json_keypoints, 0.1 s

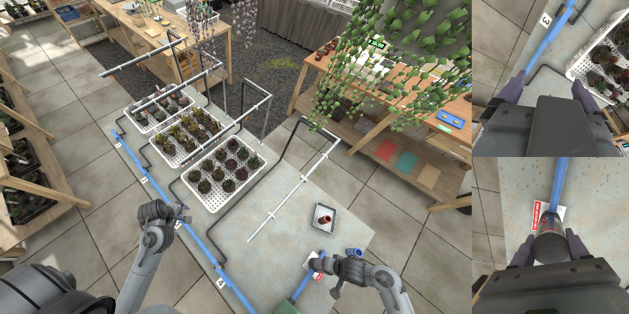R 323 -358 126, 0 0 -100, 1 100 0, 59. L 234 290 250, 9 -8 -99, 99 5 9, 94. Base. Camera 221 26 1003, 45 19 -87, 40 -92 0
{"right": {"points": [323.2, -358.2, 246.3, 322.8, -397.1, 126.1, 323.8, -318.1, 126.5]}, "left": {"points": [223.6, 299.6, 368.8, 291.1, 292.6, 254.6, 177.7, 286.7, 244.9]}, "base": [0.0, 0.0, 0.000]}

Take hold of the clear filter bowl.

{"right": {"points": [322.0, -358.5, 245.3, 306.7, -389.0, 125.1, 337.9, -326.9, 125.4]}, "left": {"points": [223.4, 299.2, 368.7, 290.8, 292.2, 254.5, 177.4, 286.2, 244.7]}}
